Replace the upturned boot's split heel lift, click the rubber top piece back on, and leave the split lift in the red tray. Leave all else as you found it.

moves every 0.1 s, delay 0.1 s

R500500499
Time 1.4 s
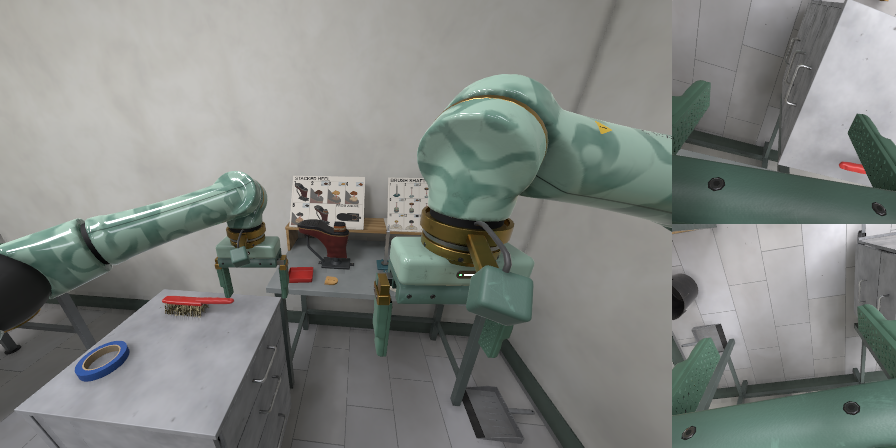C523 R525559296500600499400500503110e595520287 L454583347499600500400499502110e403541298 E501522

hold
L500499499 B501500500
R500499500 B502499500
B503499501
B504498501
B505498501
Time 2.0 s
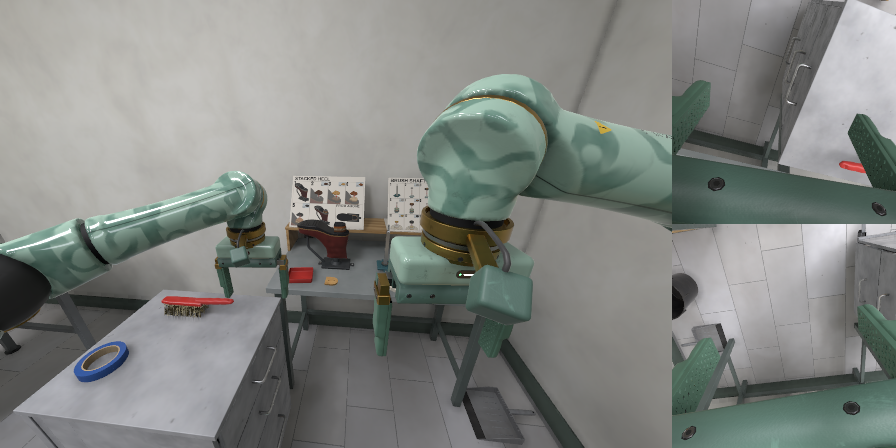C523 R525559296500600499400500503110e595520287 L454583347499600500400499502110e403540298 E501522

B506498501
B507497502
B508496502
B509496502
B510496502
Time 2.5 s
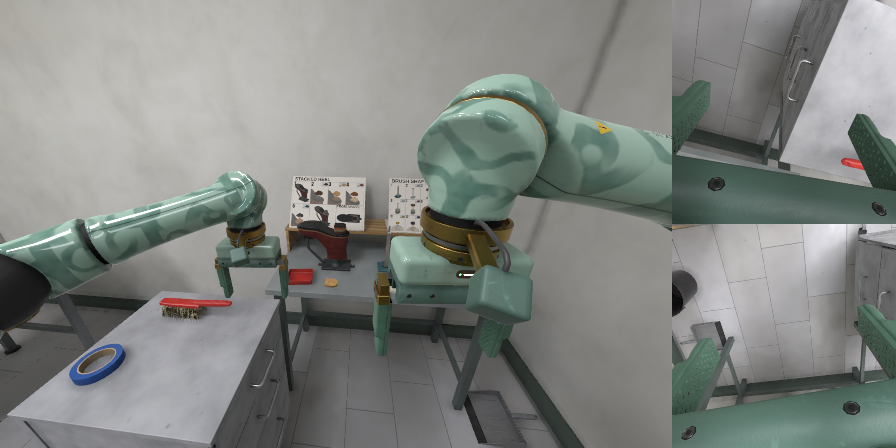C523 R525559296500600499400500503110e595520287 L454583347499600500400499502110e403540298 E501522

B511496502
B512496503
B513495503
B514494503
B515494503
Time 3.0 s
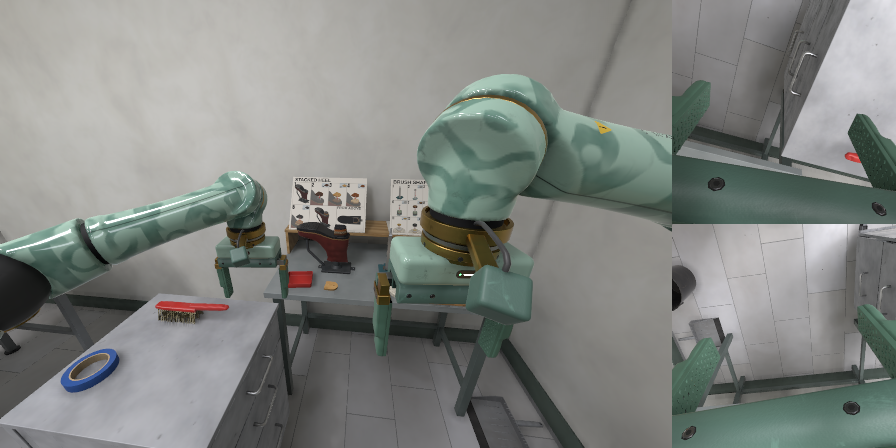C523 R525559296500600499400500503110e595520286 L454583347499600500400499502110e403540297 E501522

B516494503
B516494503
B517493504
B518493504
B520492504
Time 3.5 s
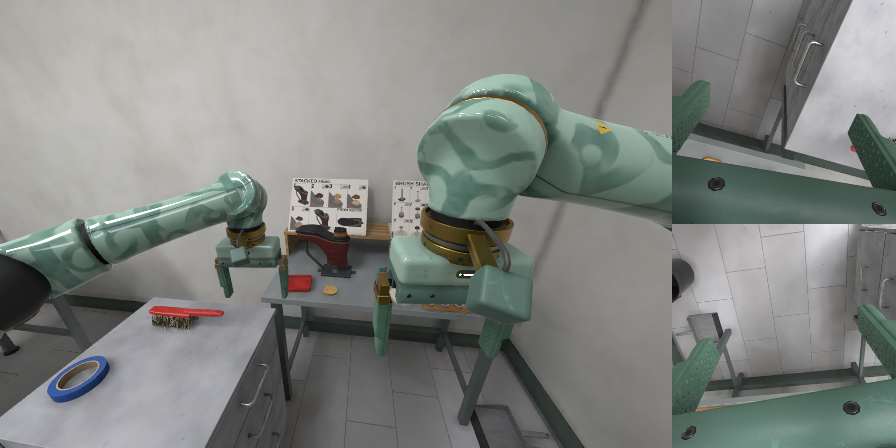C523 R525559296500600499400500503110e595520287 L454583347499600499400499502110e403540298 E501522

B520492504
B521492505
B521492505
B522492505
B523491505
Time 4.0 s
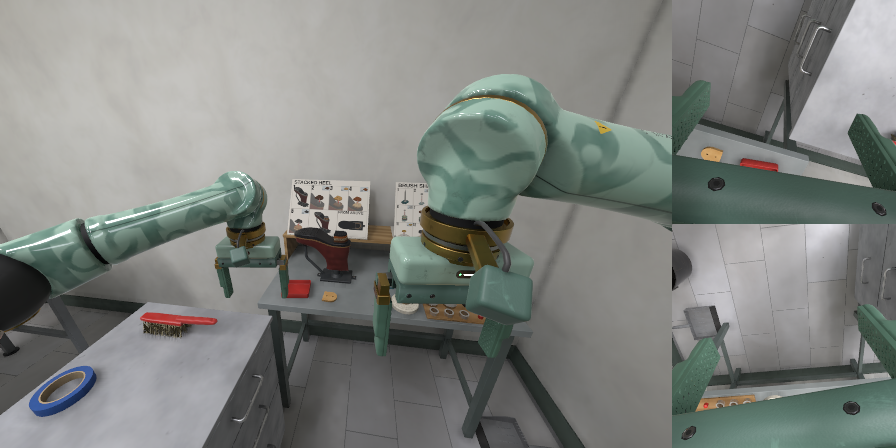C523 R525559296500600499400500503110e595520286 L454583347499600500400499502110e403540297 E501522

B523491505
B523491505
B525490505
B525490505
B525490505
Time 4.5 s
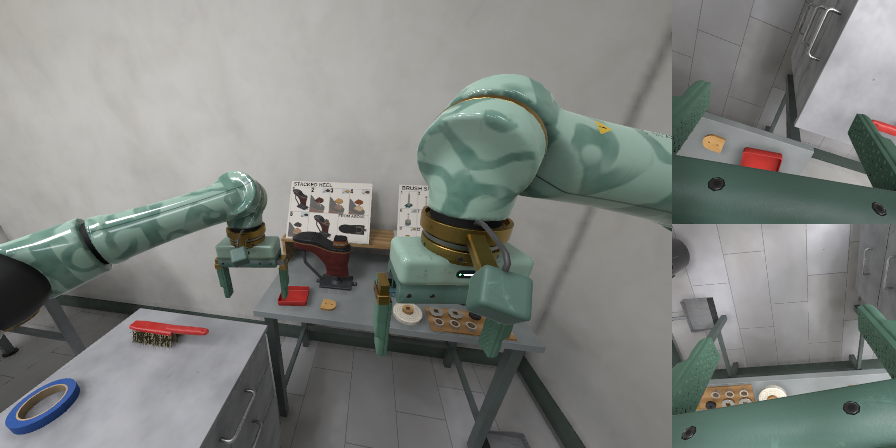C523 R525559296500600499400500503110e594520286 L454583348499600500400499502110e403540297 E501522

B526490506
B527490506
B527489506
L500500500 B527489506
B527489506
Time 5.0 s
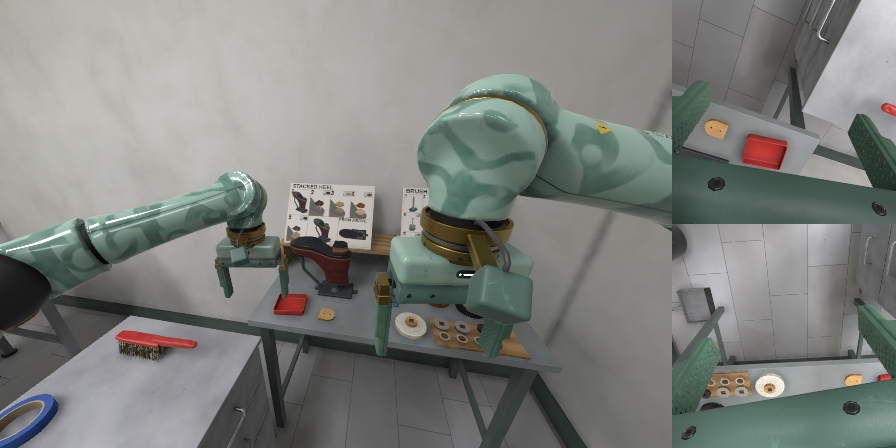C523 R525559296500600499400500503110e594520285 L454583347499600499400499502110e403540297 E501522

B528489505
B529489506
B529489506
B529489506
B529489506
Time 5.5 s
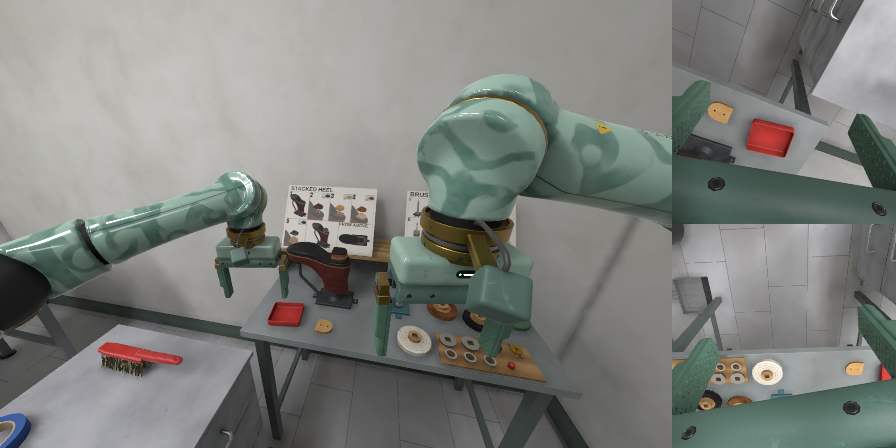C523 R525559296500600499400500503110e594520285 L454583347499600499400499502110e403540297 E501522

B528489506
B529488507
B530488507
B530489506
B529489506
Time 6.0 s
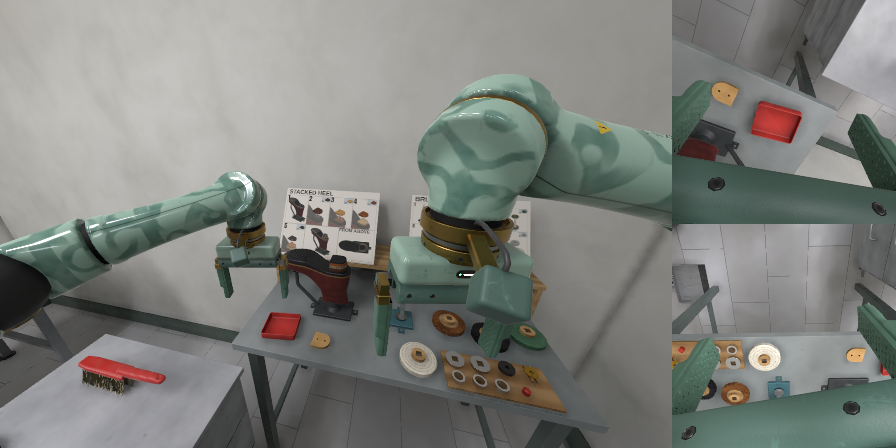C523 R525559296500600499400500503110e594520285 L454583348499600500400499502110e403540297 E501522

B529488506
B529488506
B530489506
B529489506
B529489506
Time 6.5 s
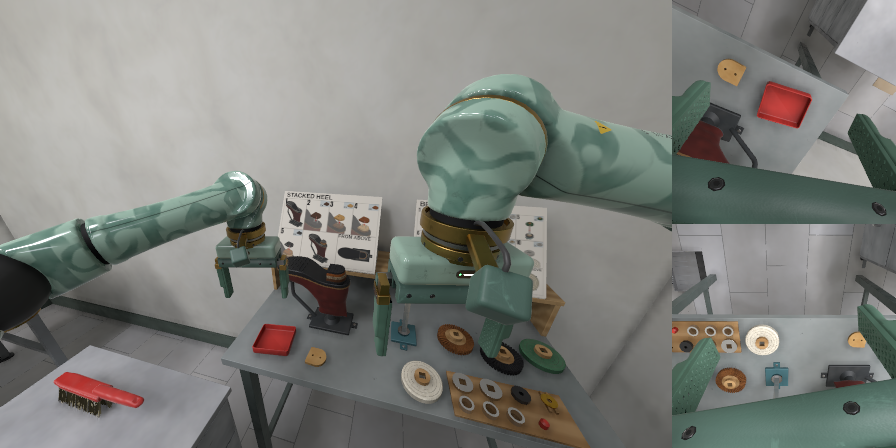C523 R525559296500600499400500503110e594520285 L454583347499600500400499502110e403540297 E501522

B528489507
B529489507
B528489506
B528489505
B528489506
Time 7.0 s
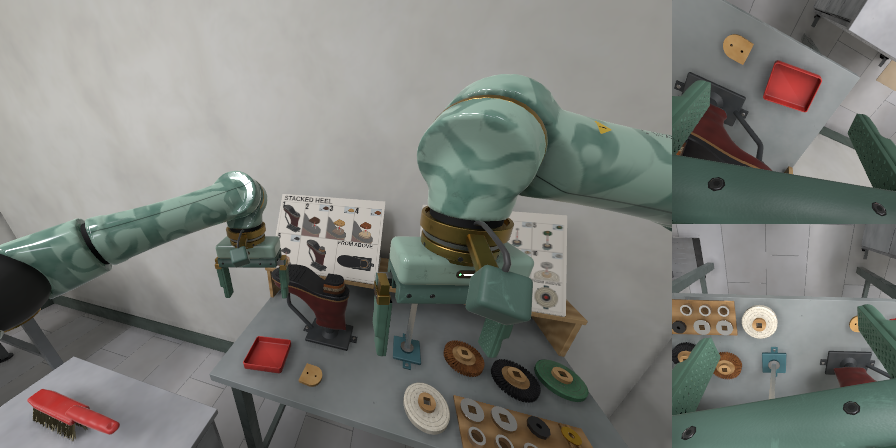C523 R525559296500600499400500503110e594520285 L454583347499600499400499502110e403540297 E501522

B527489506
B526489506
B526490505
B526490505
B525490505
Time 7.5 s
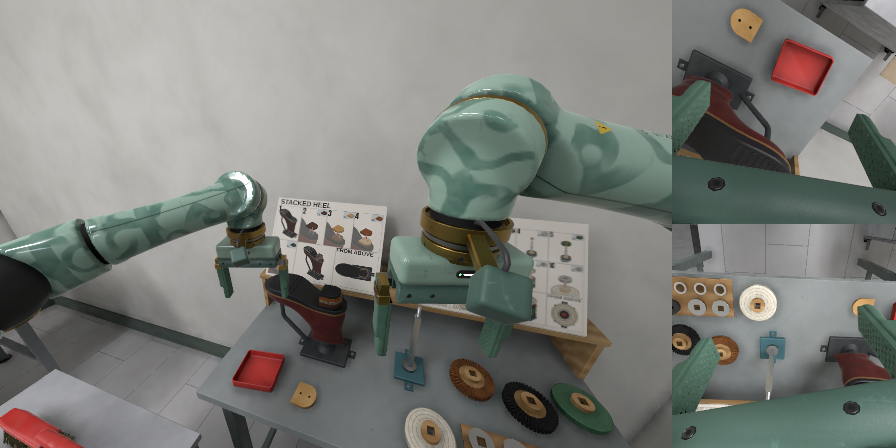C523 R525559296500600499400500503110e595520287 L454583348499600499400499502110e403541298 E501522

B524490506
B524491505
B524491505
B523491505
B522491505
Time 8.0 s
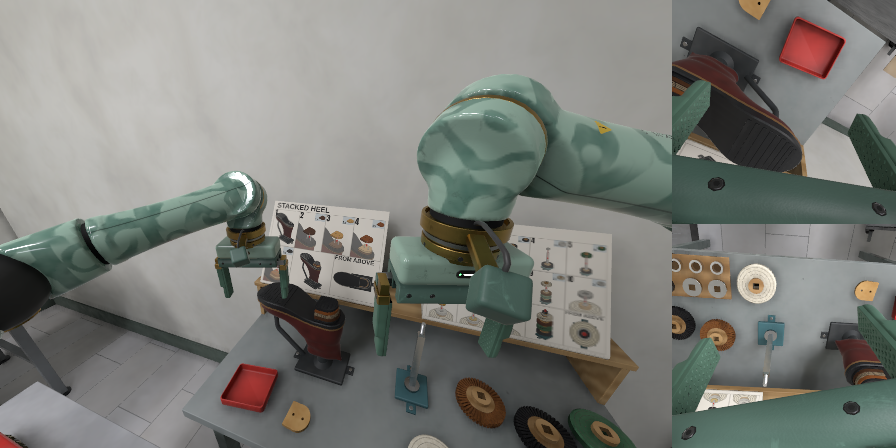C523 R525559296500600499400500503110e594520286 L454583347499600499400499502110e403540297 E501522

B521492505
B521492505
B520492504
B519492504
B518493504
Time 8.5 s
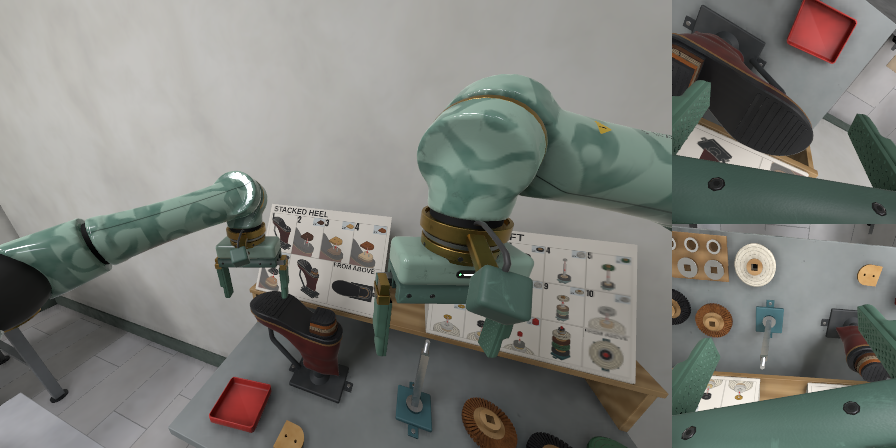C523 R525559296500600499400500503110e595520287 L454583347499600499400499502110e403540298 E501522

B518493504
B517494503
B516494503
B515494503
B514494503
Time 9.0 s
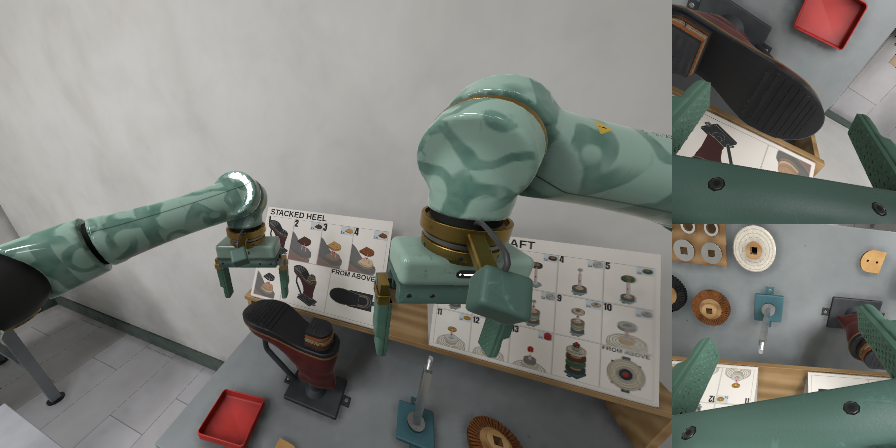C523 R525559296500600499400500503110e595520286 L454583347499600499400499502110e403540297 E501522

B514495503
B513495503
B511496503
B510496502
B509496502
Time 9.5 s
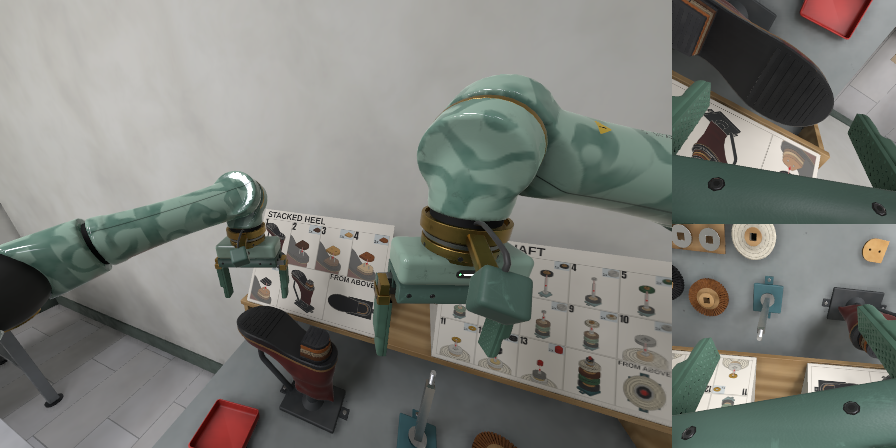C523 R525559296500600499400500503110e595520286 L454583347499600499400499502110e403540297 E501522

B509496502
B508497502
B507498501
B505498501
B504498501
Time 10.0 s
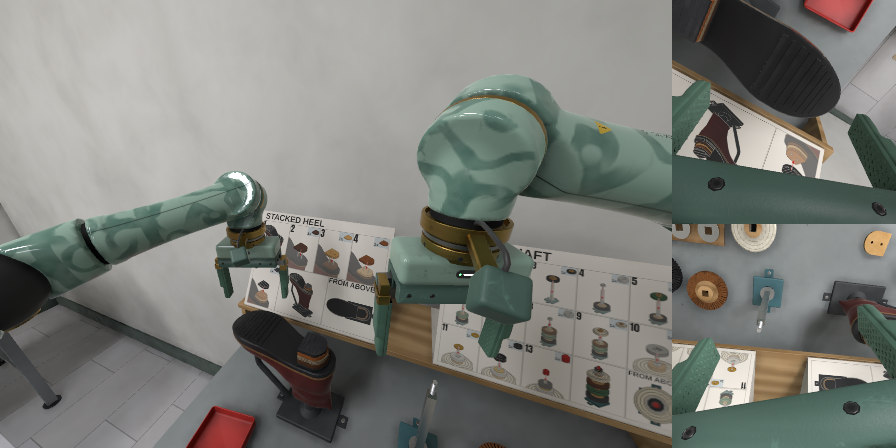C523 R525559296500600499400500503110e595520287 L454583347499600499400499502110e403540298 E501522

B503498501
B503499500
hold
hold
hold
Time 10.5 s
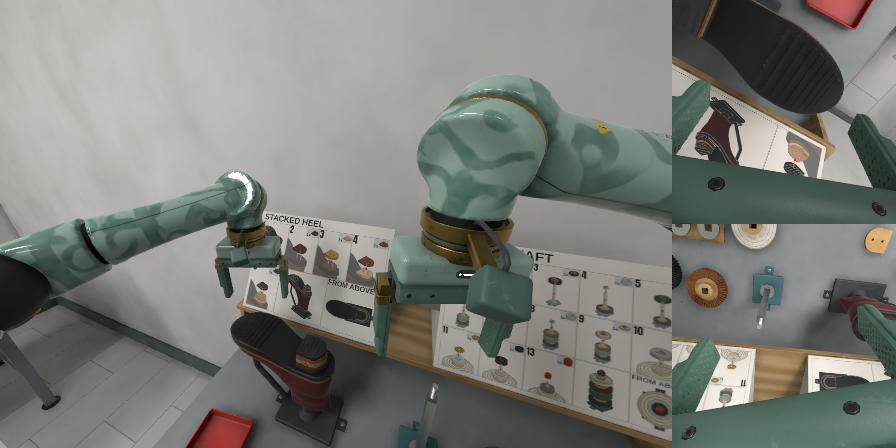C523 R525559296500600499400500503110e595520287 L454583347499600499400499502110e403540298 E501522

hold
hold
hold
E501505
E504521
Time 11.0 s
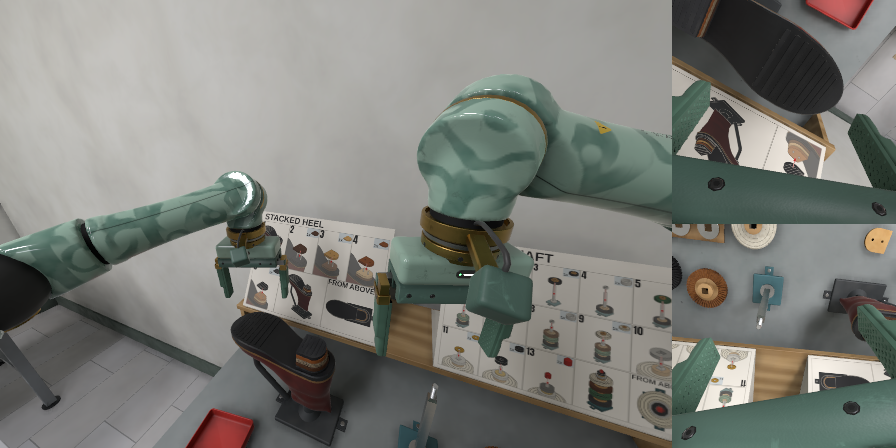C523 R525559296500600499400500503110e595520287 L454583347499600499400499502110e403540298 E501522

E508540
E509549
E507540
hold
hold
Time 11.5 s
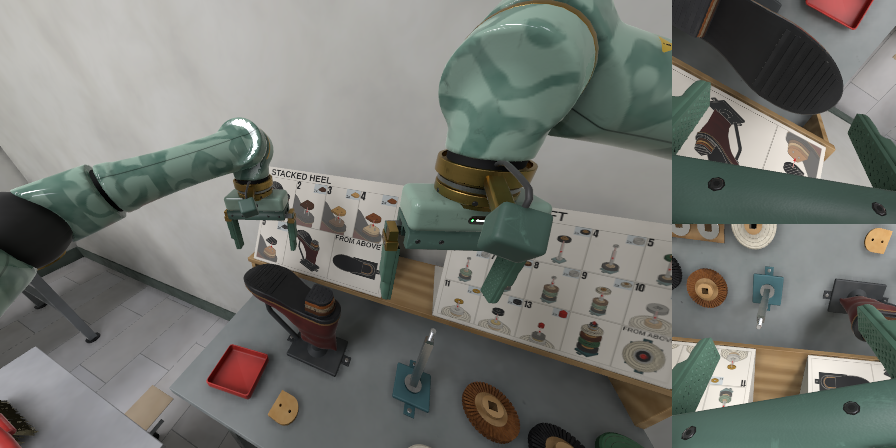C533 R527555295500600499400500506110e597515284 L458579350499600499400499505110e406536302 E503533

hold
hold
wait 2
R497503503500501500468 L495500498500502500468
R493507507500502500500 L489501496500504500500
R486514514500503500500 L478504493500507500500
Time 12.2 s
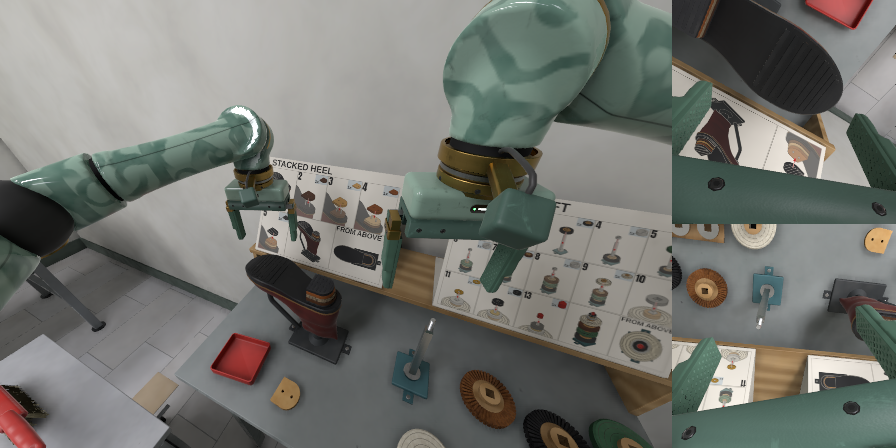C534 R527555296500600499400500507093e596515285 L458579350499600500400499507092e405536302 E503534

R479520521500505500500 L468506491500510500500
R473526528500507500500 L457507488500513500500
R469530532501507500500 L453508486500515499500
R468531533501507500500 L456507486500514499500
R469531533501508501500 L462506488500512500500
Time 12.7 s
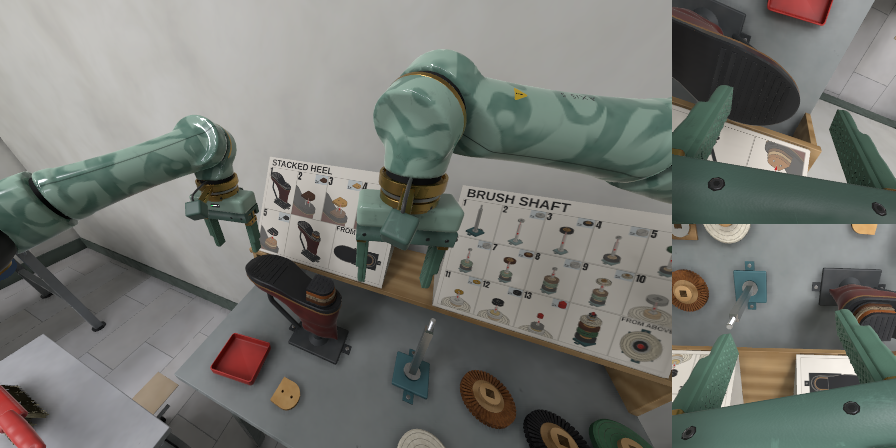C534 R516566308500600499401500516078e586521292 L440582345500600500403500526078e390540294 E503534

R469532534501508501500 L474504492500509501500
R468533535501508501500 L484502495500505501500
R468532534501508500500 L493501498499502500500
R469531533501508500500
R472528530501507501500 L500500499500500500500
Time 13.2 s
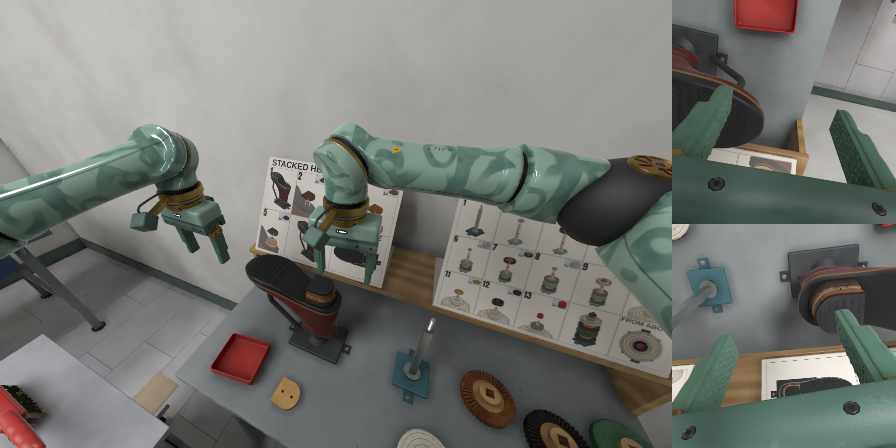C534 R500583326501600499405501530078e567530300 L428584341500600500408500539078e382543287 E503534

R476524526501506501500
R483516518502504501500
R490510511502502501500
R496505505
hold
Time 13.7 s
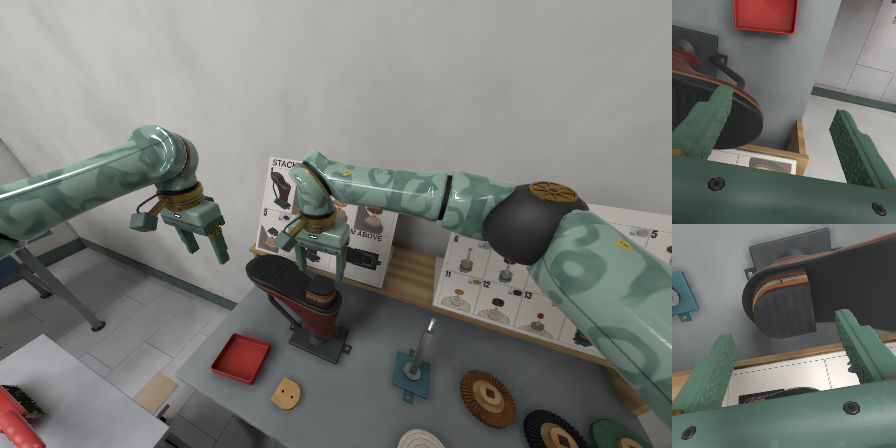C534 R490594337500600500408500539078e552537302 L428584341500600500408500539078e382543287 E503534

hold
R500499499500500500500
R500500499500500500493
R500505499
R501512499
R502521498500501500500e504518501
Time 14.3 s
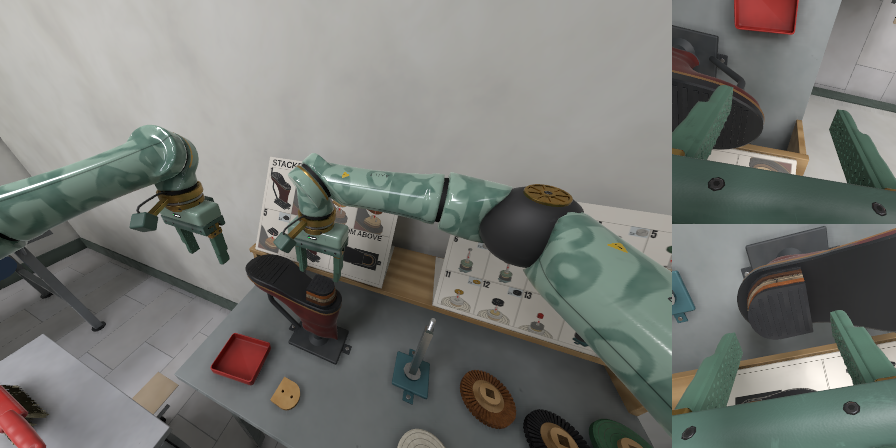C534 R489596338500600500408500539071e552538302 L428584341500600500408500539078e382543287 E503534

R503526498
R502523499
R501515500
R500507499
R500502499
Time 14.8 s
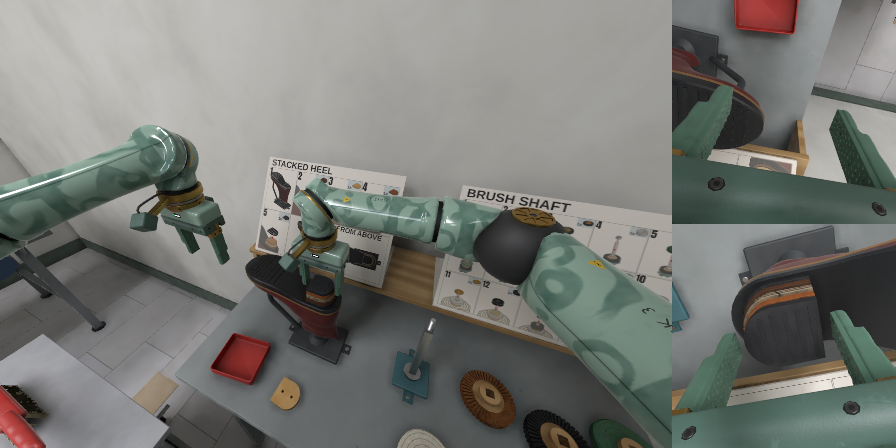C534 R490606337500600500408500540071e553546302 L428584341500600500408500539078e382543287 E503534

hold
R500499500500500500471
hold
hold
hold
